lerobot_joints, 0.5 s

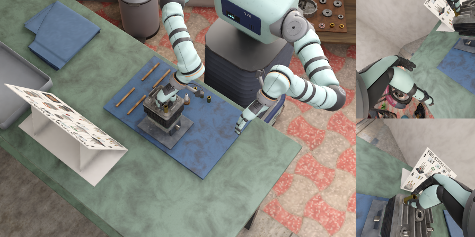R joints 129 18 -97 51 -125 103 -125, 639 35 241, 1 0 -100, 87 -50 1, 3, tips 12 29 105, 13 51 105, 5 38 58. L joints 71 73 -15 103 118 -121 70, 540 307 286, 0 0 -100, -98 18 0, 81, tips 13 7 104, 17 -86 105, 3 -86 105. Torso joints 178. Base. Camera 1276 623 1719, -37 -31 -87, -62 79 -2
{"right_j1.pos": 129.1, "right_j2.pos": 17.7, "right_j3.pos": -97.4, "right_j4.pos": 50.7, "right_j5.pos": -124.6, "right_j6.pos": 103.4, "right_j7.pos": -124.6, "right_grip.pos": 3, "right_thumb_x.pos": 12.1, "right_thumb_y.pos": 29.1, "right_thumb_z.pos": 104.5, "right_index_x.pos": 13.4, "right_index_y.pos": 51.0, "right_index_z.pos": 105.0, "right_middle_x.pos": 5.4, "right_middle_y.pos": 37.9, "right_middle_z.pos": 58.4, "left_j1.pos": 71.3, "left_j2.pos": 72.8, "left_j3.pos": -14.9, "left_j4.pos": 103.5, "left_j5.pos": 117.8, "left_j6.pos": -121.1, "left_j7.pos": 69.9, "left_grip.pos": 100, "left_thumb_x.pos": 12.6, "left_thumb_y.pos": 7.2, "left_thumb_z.pos": 104.3, "left_index_x.pos": 17.4, "left_index_y.pos": -86.2, "left_index_z.pos": 104.9, "left_middle_x.pos": 3.3, "left_middle_y.pos": -86.0, "left_middle_z.pos": 105.0, "t1.pos": 177.8, "forward.pos": 0.0, "left.pos": 0.0, "turn_left.pos": 0.0}

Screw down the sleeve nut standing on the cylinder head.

{"right_j1.pos": 129.1, "right_j2.pos": 17.7, "right_j3.pos": -97.4, "right_j4.pos": 50.7, "right_j5.pos": -124.6, "right_j6.pos": 103.4, "right_j7.pos": -124.6, "right_grip.pos": 10, "right_thumb_x.pos": 6.0, "right_thumb_y.pos": 26.5, "right_thumb_z.pos": 104.5, "right_index_x.pos": 20.0, "right_index_y.pos": 53.9, "right_index_z.pos": 105.2, "right_middle_x.pos": 5.4, "right_middle_y.pos": 37.9, "right_middle_z.pos": 57.5, "left_j1.pos": 71.3, "left_j2.pos": 72.8, "left_j3.pos": -14.9, "left_j4.pos": 103.4, "left_j5.pos": 117.7, "left_j6.pos": -121.1, "left_j7.pos": 69.9, "left_grip.pos": 100, "left_thumb_x.pos": 12.7, "left_thumb_y.pos": 7.6, "left_thumb_z.pos": 104.2, "left_index_x.pos": 17.4, "left_index_y.pos": -86.2, "left_index_z.pos": 104.7, "left_middle_x.pos": 3.2, "left_middle_y.pos": -85.8, "left_middle_z.pos": 105.0, "t1.pos": 177.8, "forward.pos": 0.0, "left.pos": 0.0, "turn_left.pos": 0.0}
